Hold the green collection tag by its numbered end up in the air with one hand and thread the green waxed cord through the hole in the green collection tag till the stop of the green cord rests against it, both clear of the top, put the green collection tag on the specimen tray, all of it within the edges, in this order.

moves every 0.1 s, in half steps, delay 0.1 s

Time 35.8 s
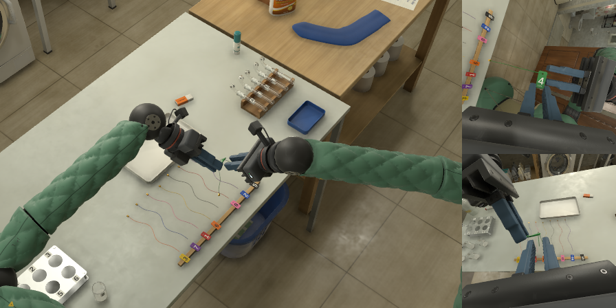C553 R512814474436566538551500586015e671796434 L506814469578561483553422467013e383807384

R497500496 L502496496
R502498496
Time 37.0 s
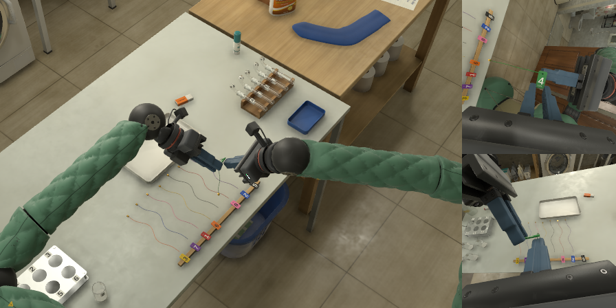C553 R511816474436567538551500586000e670795434 L506814469578561483553422467013e383807384

hold
hold
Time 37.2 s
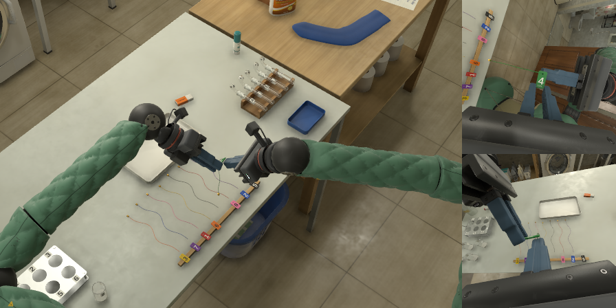C553 R511816475436567538551500586000e670795434 L506814469578561483553422467013e383807384

R508502493
R515508490
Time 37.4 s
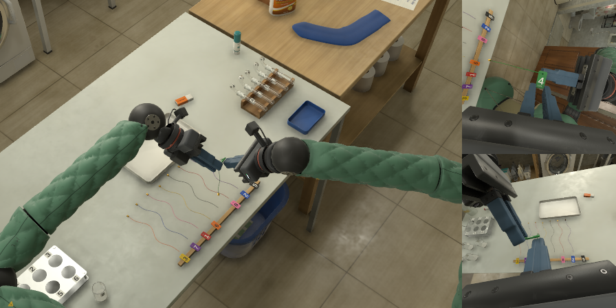C553 R511816475436567538551500586000e670795434 L506814469578560483553422467013e383807384

R524514485
R532522483
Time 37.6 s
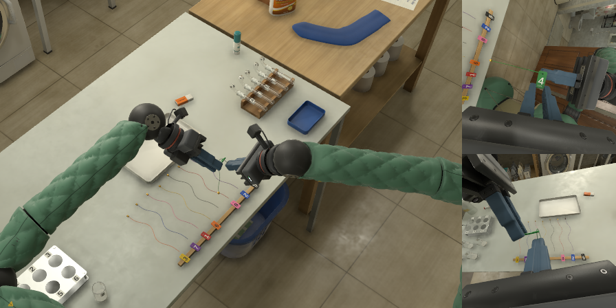C553 R512817473436567538551500586000e671796433 L506814469578560483553422467013e383807384

R541532479
R545536474
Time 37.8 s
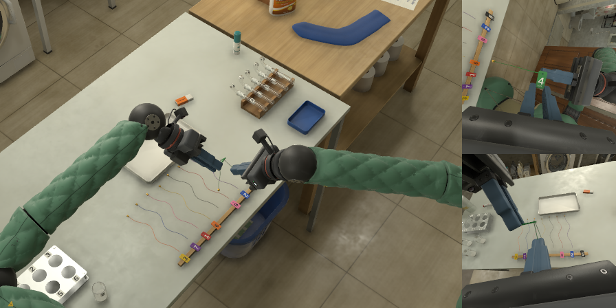C553 R516820472436566539551500586000e675798432 L506814469578560483553422467013e383807384

R547538471
R548538469
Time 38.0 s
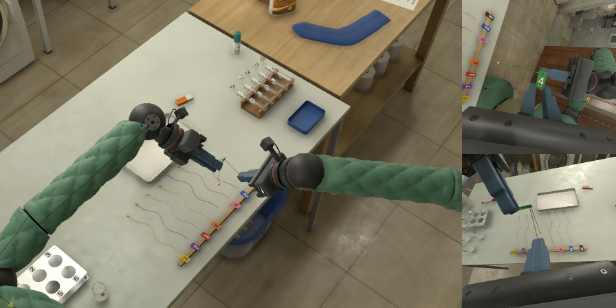C553 R521825469436566538551500586000e679800431 L506814469578561483553422467013e383807384

R547538471
R548538473
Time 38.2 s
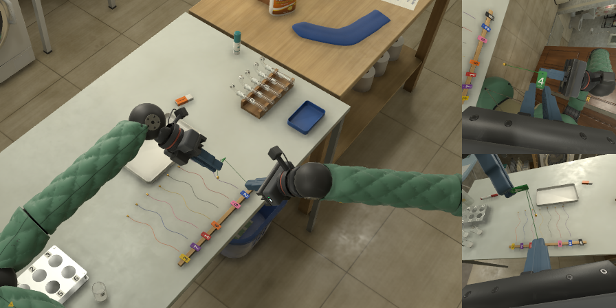C553 R526829466436566539551500586000e685803428 L506814469578561483553422467013e383807384

R546538472
R546538472
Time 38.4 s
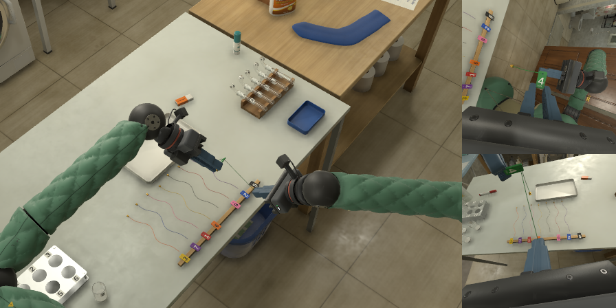C553 R531834463436566539551500586000e690806426 L506814469578560483553422467013e383807384

R541532474e535524480
R531524480e526514484
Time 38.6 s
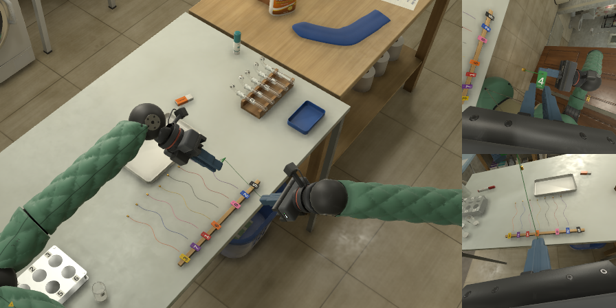C553 R536838460436566538551500586000e695809423 L506814469578560483553422467013e383807384

R523516487
R517510489
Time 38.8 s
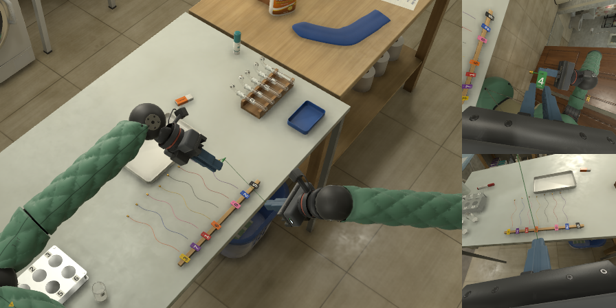C553 R539841458436566539551500586000e698810421 L506814469578561483553422467013e383807384

R511506492
R507504495
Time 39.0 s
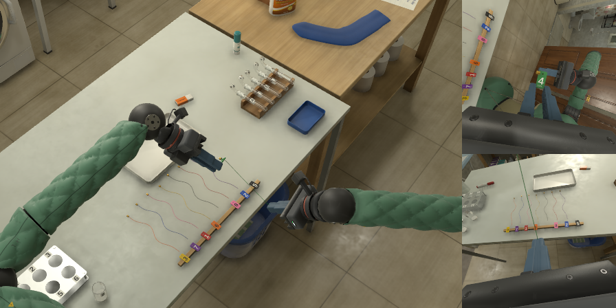C553 R540842458436566538551500586000e700811420 L506814469578560483553422467013e383807384

hold
hold
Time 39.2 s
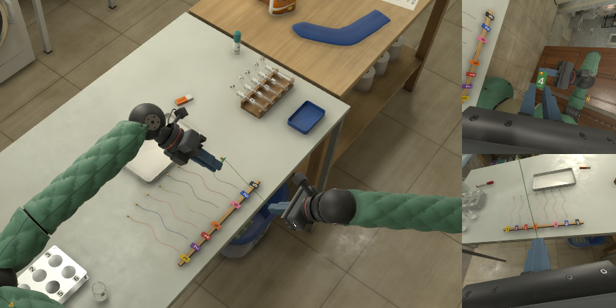C553 R540842457436567538551500586000e700812420 L506814469578560483553422467013e383807384

hold
hold
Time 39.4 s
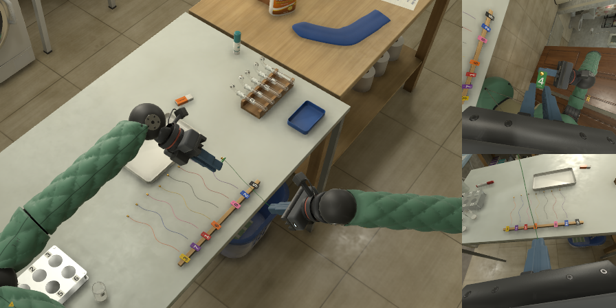C553 R541842457436567538551500586000e700812419 L506814469578561483553422467013e383807384

hold
hold
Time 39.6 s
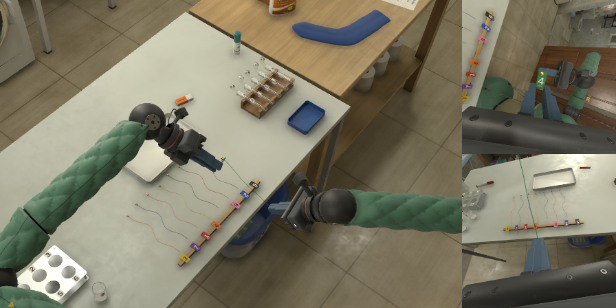C553 R540842457436567538551500586000e700812419 L506814469578560483553422467013e383807384

R505498496
R507500495
